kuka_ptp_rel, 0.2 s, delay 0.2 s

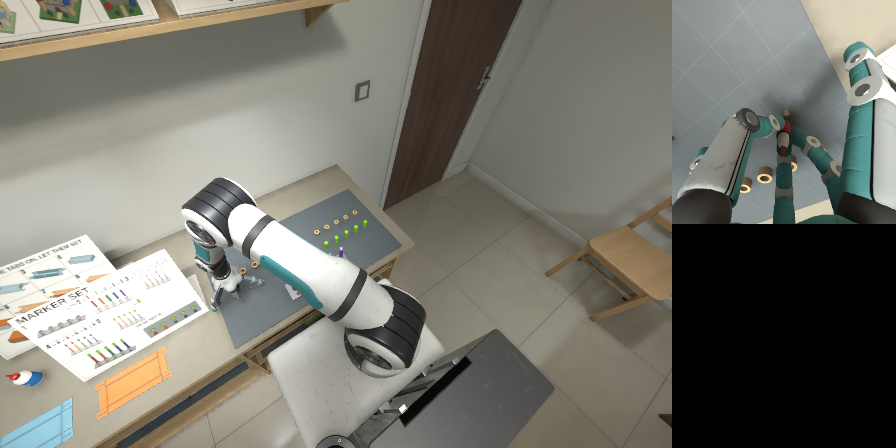R joints -28 63 91 0 26 28, 542 263 54, 0 0 -100, 100 0 0, 9, tips 0 -13 145, 93 -30 143, 7 10 144, -7 10 145, -97 -31 142. Torso joints 862. Base. Camera 6 149 1000, 50 -33 -80, -55 -84 0

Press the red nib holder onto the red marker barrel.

PTP_REL {A1 3.09, A2 -5.57, A3 6.66, A4 -0.02, A5 -1.07, A6 -3.08}
GRIP(0.0)
